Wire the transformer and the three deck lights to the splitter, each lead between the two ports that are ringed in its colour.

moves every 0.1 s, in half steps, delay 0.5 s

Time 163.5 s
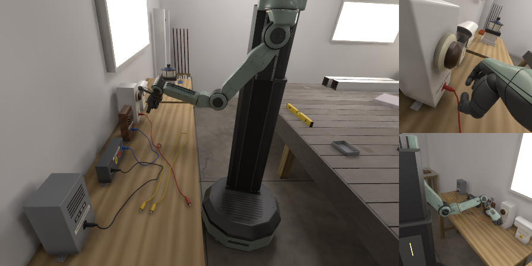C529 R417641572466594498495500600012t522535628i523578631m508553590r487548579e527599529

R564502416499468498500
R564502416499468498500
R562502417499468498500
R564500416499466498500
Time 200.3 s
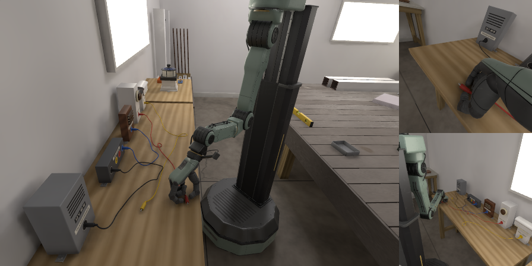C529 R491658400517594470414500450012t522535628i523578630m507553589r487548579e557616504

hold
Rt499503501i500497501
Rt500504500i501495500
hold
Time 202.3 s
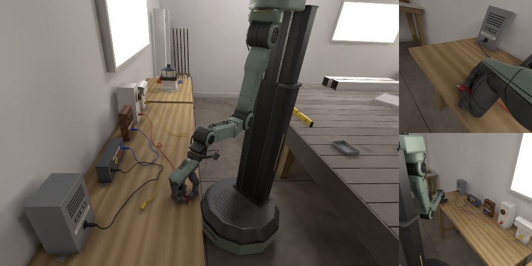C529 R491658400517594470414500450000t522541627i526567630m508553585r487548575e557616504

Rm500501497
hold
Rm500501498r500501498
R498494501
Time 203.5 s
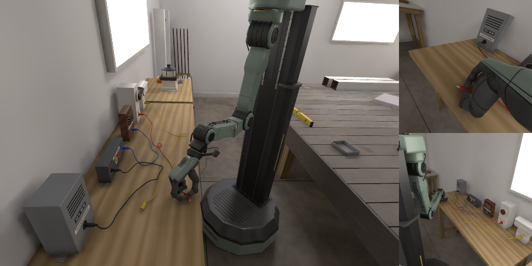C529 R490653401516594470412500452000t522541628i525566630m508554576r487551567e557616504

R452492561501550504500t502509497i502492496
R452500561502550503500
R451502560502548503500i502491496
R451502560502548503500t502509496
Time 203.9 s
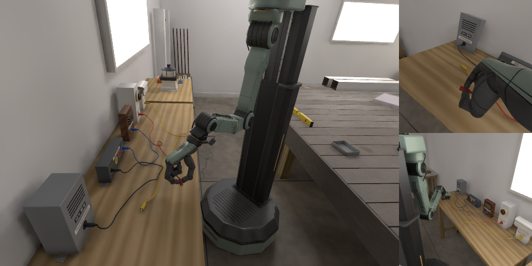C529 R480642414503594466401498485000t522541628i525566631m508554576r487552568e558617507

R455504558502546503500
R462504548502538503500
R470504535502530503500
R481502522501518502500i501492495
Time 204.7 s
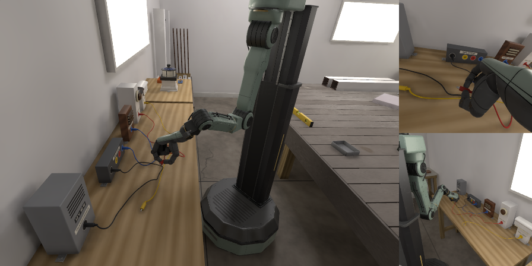C529 R461641438478594472412493546000t522541628i526566631m508554576r487552568e556616505

hold
hold
B501500501
B506500510
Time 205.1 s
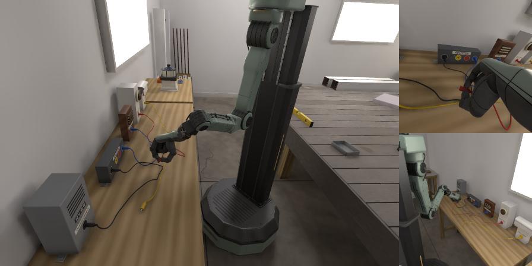C529 R459641440476594474414493551000t521541629i525566631m508554576r487552568e555616505

B515500524
R499502496 B521501534
B520501533
B513500521
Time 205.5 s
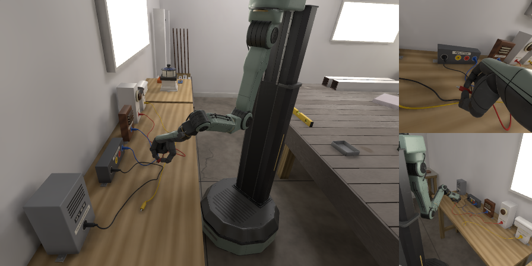C529 R459641440476594475414492551000t522541629i525566631m508554576r487552568e555616504

hold
R503494508
hold
hold
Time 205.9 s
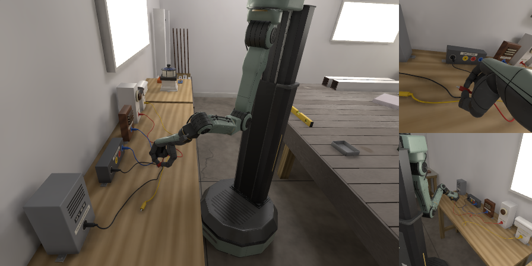C529 R462642426479594473411493544000t522541629i525566631m508554576r487552568e552616497

hold
hold
hold
hold
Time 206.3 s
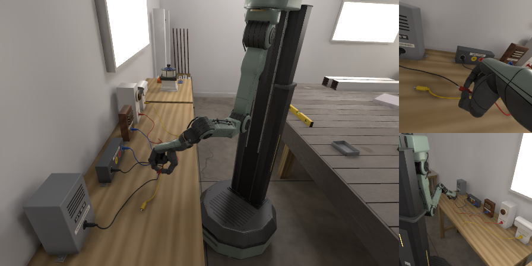C529 R463641422479594472410492542000t522541629i525566631m508554576r487552568e552616496

hold
hold
hold
hold
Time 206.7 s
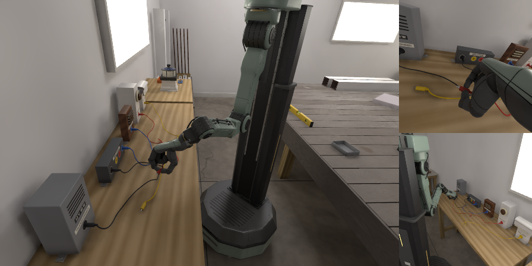C529 R462642422479594472410492542000t522541629i525566631m508554576r487552568e552616496

hold
hold
hold
hold
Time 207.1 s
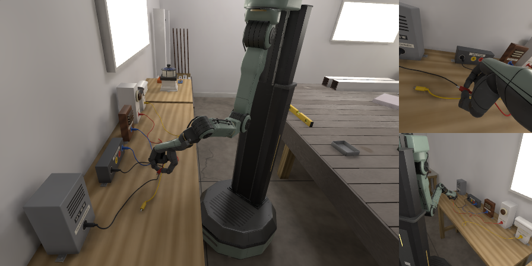C529 R462642422479594472410492542000t522541629i525566631m508554576r487552568e552616496

hold
hold
R487498513500512500500
R475498527501524502500
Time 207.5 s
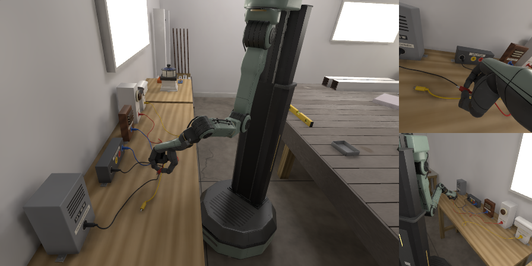C529 R462641422479594472410492542000t522541629i525566631m508554576r487552568e552616496

R463496538501534502500
R455496548501540502500
R450496551502544503500t500505498r500500501
R449498554504548502500t501506497i501495497
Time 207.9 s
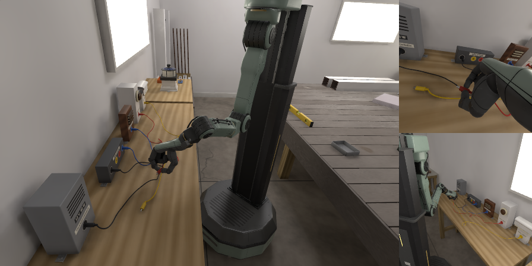C529 R462641422479594473410492543000t522541629i525566631m508554576r487552568e551616495

R448500555503548501500t501507497i501494497
R447502553503548501500t501508496i501493496r500500499
R447508553504548502500t501507497i501494497m500500499
R448514552504546502500t501508497i501493496
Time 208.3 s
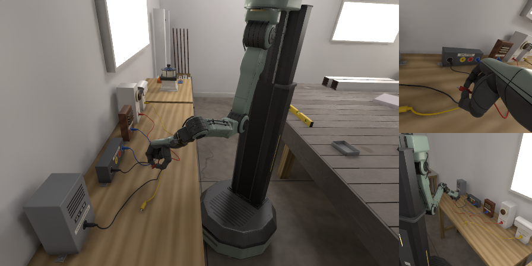C529 R453641432471594480425491566000t522541629i525566631m508554576r487552568e546614491

R449520549504544502500i502492496
R454524546503542501500t502509496i502491495
R463522538503534501500
R473516528503524501500t502510496i501491495
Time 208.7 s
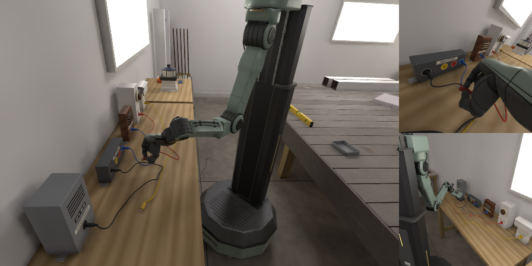C529 R441641445465593493454489588000t521541628i525566631m508554576r487552568e535610484

R486506515500514500500
R496500505500504500500t502508497i501492496
Ri501493496
Rt501505499i500495498
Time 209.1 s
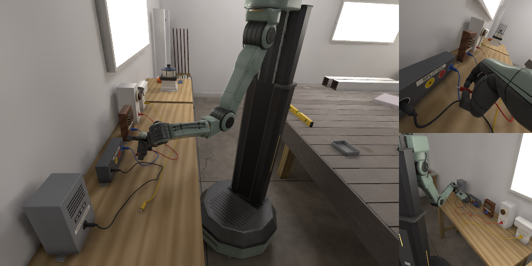C529 R430647457464593508488487598000t521541628i526566631m508554576r487552567e523604478

Rt501505498
Rm500500501r500500501
hold
hold
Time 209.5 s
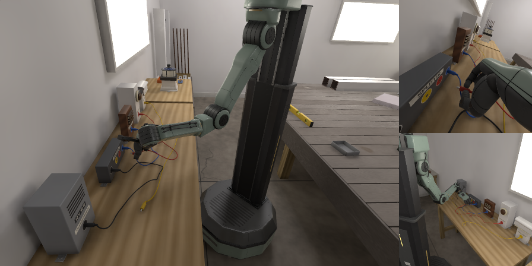C529 R428647459465593511494486599000t521541629i525566631m508554576r487552567e521602477

hold
hold
hold
R483502497500502500500
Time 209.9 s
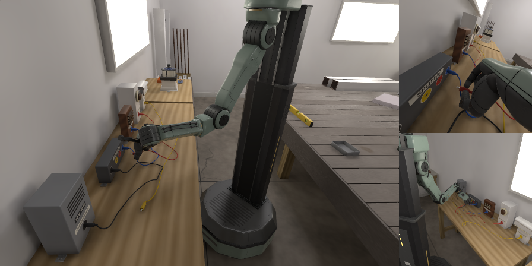C529 R428647459465593511494486599000t521541629i525566631m508554576r487552568e521602477

R467502494499506498500
R458502495499508498500i501494497
R458502495499506498500t501507497i501494496
R463500496t501506498i501494497
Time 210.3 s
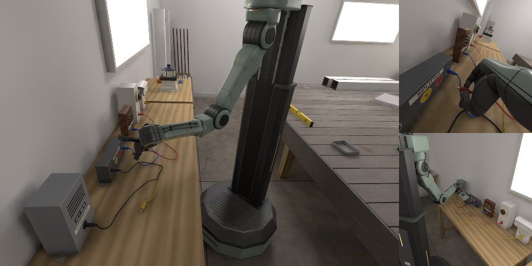C529 R428647459465593511494486599000t521541629i525566631m508554576r487552568e521602478

R472498498500500500500t501506497i501494496r500500499
R480498499i501495497m500500499
R487498499t501505498
R492500498m500499500
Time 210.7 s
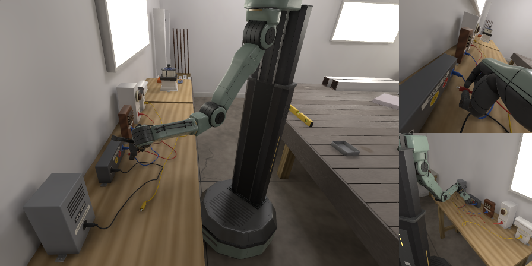C529 R421648458466593512498486599000t521541629i525566631m508554576r487552568e512595473

R494500499t502505498m500500501r500500501
R494500499
R492500498t502506498i501494497
Rt502507497i501493496m500500499
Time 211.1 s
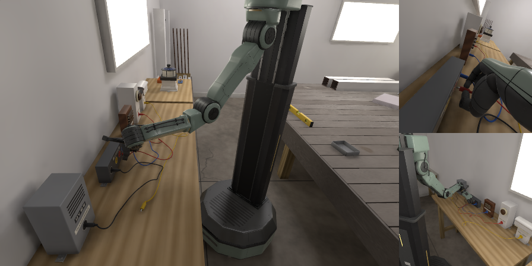C529 R415648458467594512498486599000t521541629i525566631m508554576r487552567e508591471

Rt502508497i501492496r500500499
Rt502509496i502491495
Ri502490495
hold
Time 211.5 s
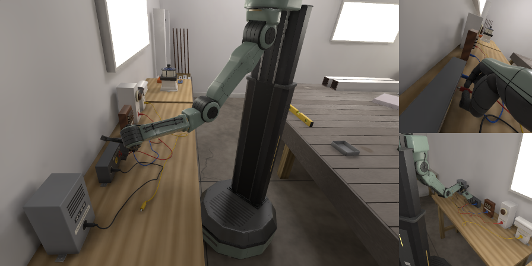C529 R414648458467593512498486599000t521541629i525566631m508554577r487552568e507590471

hold
Ri502490494
hold
hold
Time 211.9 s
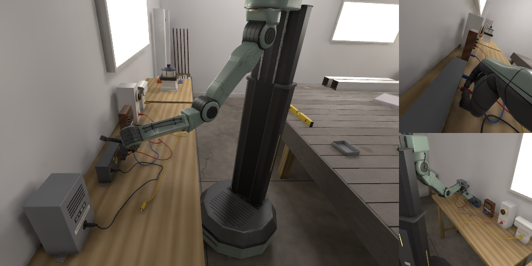C529 R414648458466593512498487599000t521542628i525567631m508554576r487552567e507590471

hold
hold
hold
hold
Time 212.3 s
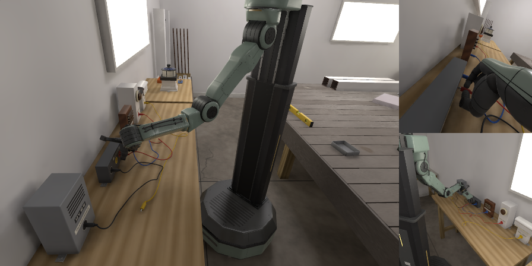C529 R414648458466593512498487599000t521542629i525566632m508554576r487552567e507590471

Rt503512494i503488492m500500501r500500501
Rt504521489i504480487m500500502r500499502
R493500497t505528483i505474480m500500501r500500501
R489498495i503473479
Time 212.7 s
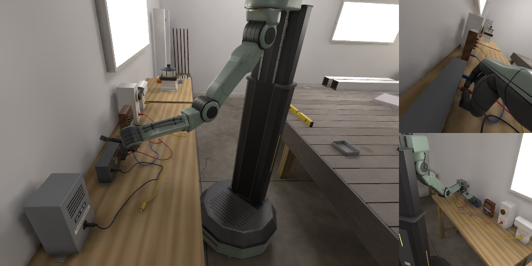C529 R414648458466593512498487599000t521542628i525566632m508554576r487552567e507590471

R489500495m500500499
R487498495r500500499
R484498494
R482498491
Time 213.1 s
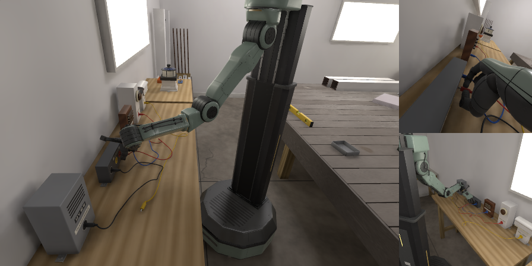C529 R414648458466593512498487599000t520542628i527567632m508554577r487551569e506590471

R482498491
R479498490
R478498489
R479496487
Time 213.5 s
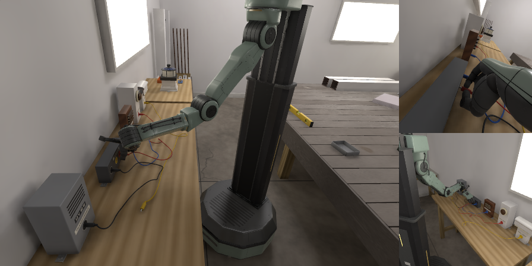C529 R413648458467593512499486599000t520543629i525567632m508554576r487552568e505588470

R477496487
R475498488
R475498488
hold
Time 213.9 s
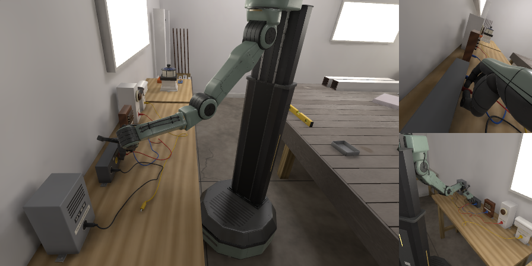C529 R411648458467594513499486599000t519544628i524568632m508554576r487551568e503586469

hold
hold
hold
hold
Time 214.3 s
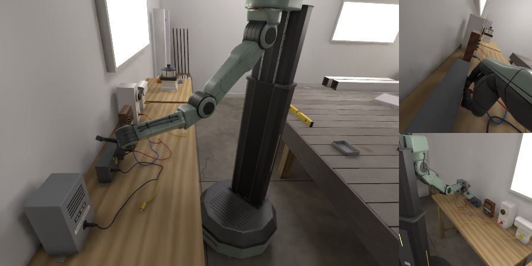C529 R411648457467594513499486599000t517545628i524568632m508554576r487551568e502584468

hold
hold
hold
hold
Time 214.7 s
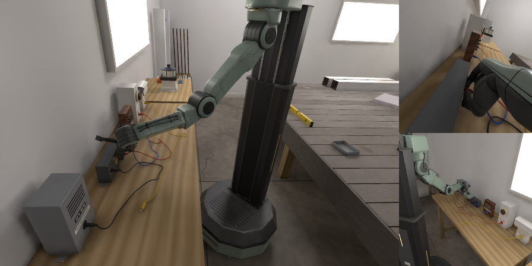C529 R411648457467594513499486599000t517545628i524568632m508554576r487551568e502584468

hold
R490500492
R501502497
R503502498
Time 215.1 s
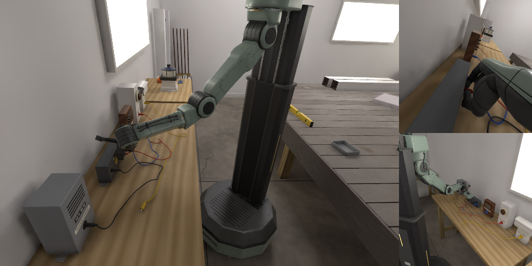C529 R411648457467594513499486599000t517545628i524568632m508554576r487551568e502584468

R506502498
hold
hold
hold
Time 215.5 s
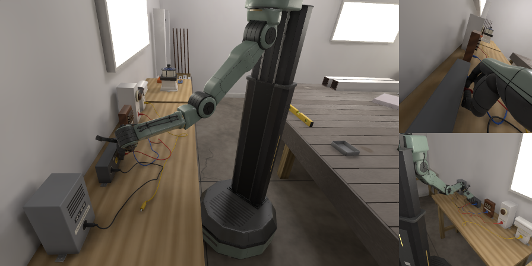C529 R411648457466593512499487599000t517544628i525568632m508554576r487551568e504587470

hold
R502500496t507524484i506474481
R501500497t503512494i502487493
Rt500499500i500499500
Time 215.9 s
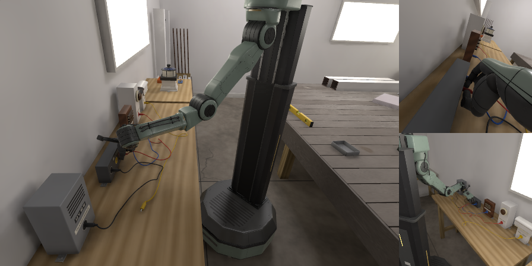C529 R411648458466593512498487599000t519544628i525567632m508554576r487551568e504587470

R503498498i501500500
R511490498t500499500i500501500
R522480500498500501500t500499500
R536474502496500501500t500498500i500502499
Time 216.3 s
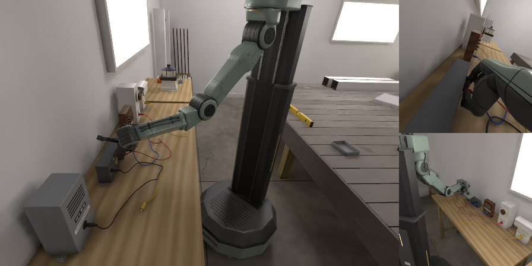C529 R411648458467593512498487599000t519544628i525567632m508554576r487551568e504587470

R545474506493500500500t501495500i499506499m500499503r500499503
R545480506491500501500t502492500i499509499m500500507r500499506
R538486503493500500500t503493500i499507499m500500507r500499506
R523492501t502497500m500500507r500499507
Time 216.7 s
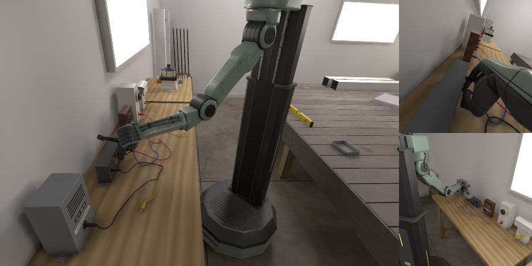C529 R412646457467593512498487599000t519543629i525569633m508554576r487551568e507590471

R507498500500500500500i500501499m500500506r500499506
Rt501500500m500499506r500498505
Rt501500500r500499503
hold
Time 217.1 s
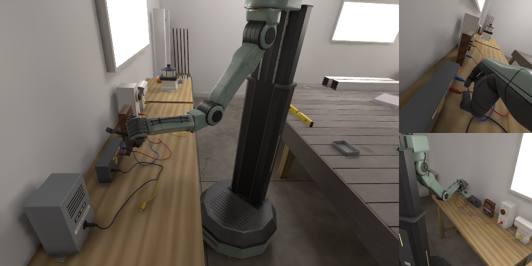C529 R422641458466594506498493600008t520537629i524575632m508553581r487550572e515598476

hold
hold
hold
hold
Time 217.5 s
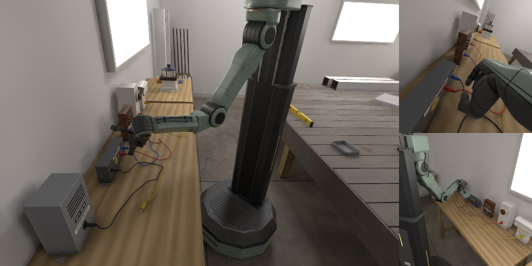C529 R424641458466594505498493600011t522535629i524578631m508552588r487549579e516599476

hold
hold
hold
hold
